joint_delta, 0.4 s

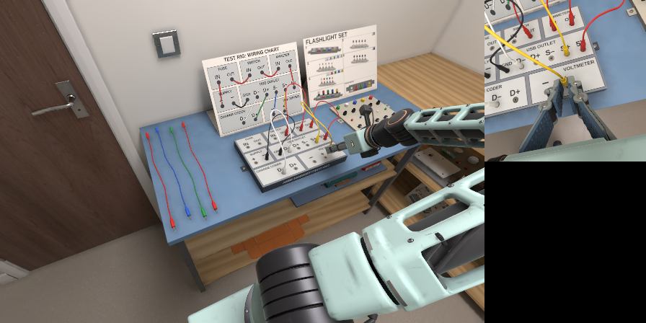R joints 105 50 53 110 -11 19 -61, 392 -421 97, 60 0 -80, 0 -100 0, 11. Torso joints 369. Base. Camera -8 103 683, 61 -27 -75, -41 -91 0

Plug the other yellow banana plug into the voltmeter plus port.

R495505492502497492500489 B500500500
